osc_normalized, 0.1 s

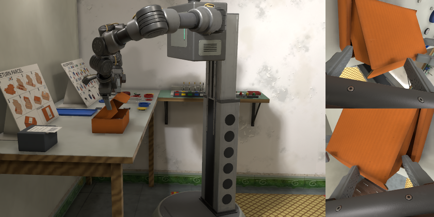R 456 -22 144, 8 62 -78, -11 -77 -63, 80. L 520 123 157, -28 -53 -80, -32 -74 59, 96. Base. Camera 816 1665 459, -33 -92 -22, -94 33 0

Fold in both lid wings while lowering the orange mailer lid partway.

[-0.002, 0.004, 0.001, 0.000, 0.000, 0.000, -0.44, -0.008, -0.026, 0.070, 0.183, 0.009, 0.146, -0.75, 0.000, 0.000, 0.000]
